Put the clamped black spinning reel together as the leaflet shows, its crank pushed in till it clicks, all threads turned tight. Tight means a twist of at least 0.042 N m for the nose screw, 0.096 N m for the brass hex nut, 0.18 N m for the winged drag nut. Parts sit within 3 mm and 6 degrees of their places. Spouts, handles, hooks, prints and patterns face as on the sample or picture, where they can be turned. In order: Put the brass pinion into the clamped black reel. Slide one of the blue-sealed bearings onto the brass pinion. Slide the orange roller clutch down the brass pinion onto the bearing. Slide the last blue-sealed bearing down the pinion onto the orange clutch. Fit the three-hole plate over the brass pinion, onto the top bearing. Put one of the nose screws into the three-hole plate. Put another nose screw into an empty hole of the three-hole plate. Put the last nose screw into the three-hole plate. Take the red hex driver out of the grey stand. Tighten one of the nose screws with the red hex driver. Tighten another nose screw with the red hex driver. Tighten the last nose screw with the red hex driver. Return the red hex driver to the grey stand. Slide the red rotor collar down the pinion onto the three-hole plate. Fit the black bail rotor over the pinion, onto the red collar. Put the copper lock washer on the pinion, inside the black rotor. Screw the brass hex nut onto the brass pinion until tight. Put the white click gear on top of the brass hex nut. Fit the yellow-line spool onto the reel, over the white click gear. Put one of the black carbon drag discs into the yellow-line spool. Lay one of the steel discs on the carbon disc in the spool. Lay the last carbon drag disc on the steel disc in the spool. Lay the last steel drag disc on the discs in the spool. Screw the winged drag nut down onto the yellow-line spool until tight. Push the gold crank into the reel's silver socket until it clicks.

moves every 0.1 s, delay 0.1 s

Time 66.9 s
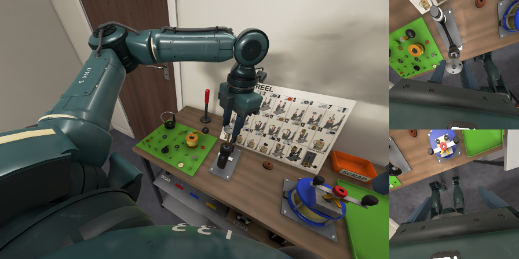C540 R576546263500600500579500439110e617504203 L529569329499600500541500409039e455517342 E537540

L500524500e500506502
L500519501
L500511500
hold
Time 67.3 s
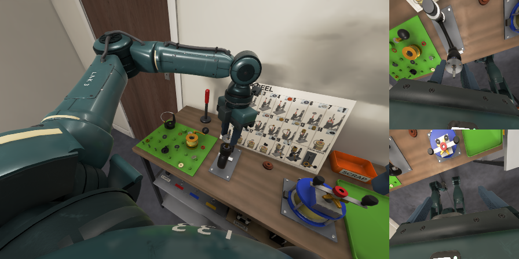C540 R576546263500600500579500439110e617504203 L529579329499600500541500409039e456521343 E537540

hold
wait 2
L500501500
L500502500500500499500
L500504499
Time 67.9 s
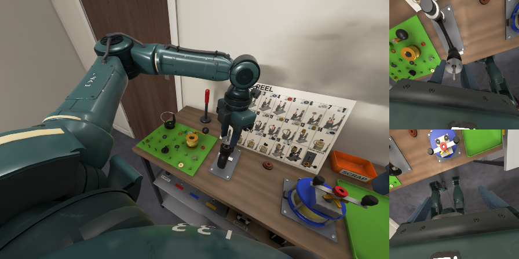C540 R576546263500600500579500439110e617504203 L529580329500600500540500409039e456521343 E537540

L500505500
L500505500
L500505500
L500505500
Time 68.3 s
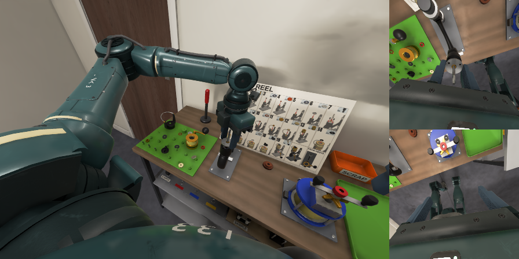C540 R576546263500600500579500439110e617504203 L529583329500600500540500409039e455522344 E537540

L500505500
L500505500
L500505500
L500505500
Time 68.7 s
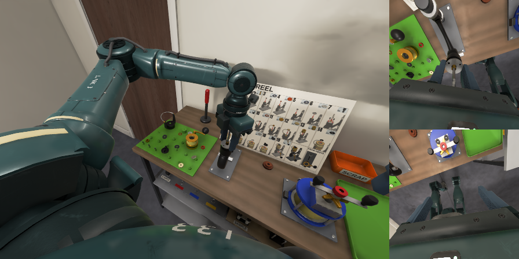C540 R576546263500600500579500439110e617504203 L529585329500600500540500409039e456523344 E537540

L500506500
L500505500
L500504500
hold
